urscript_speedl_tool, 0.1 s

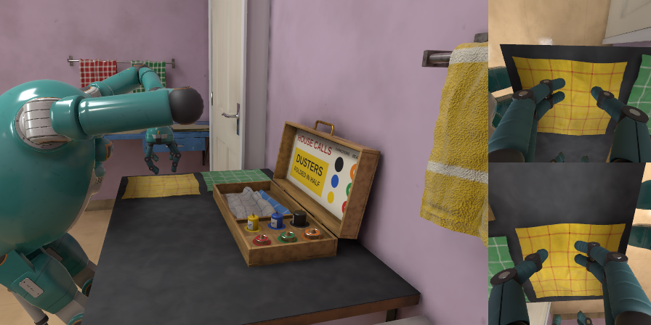R -278 318 1113, 0 100 0, -97 0 -24, 40, tips 0 -42 145, 12 15 147, -12 15 146. L -325 322 1295, 0 100 0, 97 0 22, 39, tips 0 42 145, 12 -15 147, -12 -15 147. Base. Camera 413, 0 25 97, 100 -2 0

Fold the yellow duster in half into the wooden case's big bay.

speedl(in_tool([-0.006, 0.014, 0.060, 0.00, 0.00, 0.00]), a=5) # right
rq_move(175) # right
set_thumb([0.000, 0.000, 0.000]) # right
set_index([0.000, 0.000, 0.000]) # right
set_middle([0.000, 0.000, 0.000]) # right
speedl(in_tool([0.001, -0.013, 0.055, 0.04, 0.00, 0.00]), a=5) # left
rq_move(176) # left
set_thumb([0.000, 0.000, 0.000]) # left
set_index([0.000, 0.000, 0.000]) # left
set_middle([0.000, 0.000, 0.000]) # left
set_base([0.000, 0.000, 0.00])
